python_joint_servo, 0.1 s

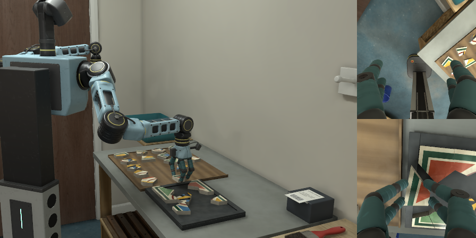R joints -52 27 55 111 -126 89 -83, 145 -559 59, 1 1 -100, -63 -78 -1, 24, tips 19 -21 130, 19 19 129, -19 29 131, -19 -29 131. L joints 100 20 -87 79 -82 97 -30, 511 54 327, 0 0 -100, 0 -100 0, 112, tips 19 66 131, 19 -66 131, -19 -66 131, -19 66 131. Torso joints 831. Base. Camera -1296 -1050 636, 92 32 -22, 34 -94 2
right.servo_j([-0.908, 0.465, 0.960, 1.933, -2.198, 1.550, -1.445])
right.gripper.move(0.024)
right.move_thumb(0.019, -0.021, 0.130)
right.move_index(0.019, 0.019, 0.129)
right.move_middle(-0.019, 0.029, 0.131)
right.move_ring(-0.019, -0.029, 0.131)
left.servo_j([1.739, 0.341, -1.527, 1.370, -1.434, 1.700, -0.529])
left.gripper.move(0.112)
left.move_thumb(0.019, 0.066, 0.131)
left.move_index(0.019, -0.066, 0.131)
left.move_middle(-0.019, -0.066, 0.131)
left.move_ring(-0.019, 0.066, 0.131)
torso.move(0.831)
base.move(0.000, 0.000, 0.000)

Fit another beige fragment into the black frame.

right.servo_j([-0.906, 0.457, 0.976, 1.891, -2.209, 1.538, -1.625])
right.gripper.move(0.009)
right.move_thumb(0.019, -0.017, 0.128)
right.move_index(0.019, 0.011, 0.127)
right.move_middle(-0.019, 0.012, 0.126)
right.move_ring(-0.019, -0.012, 0.126)
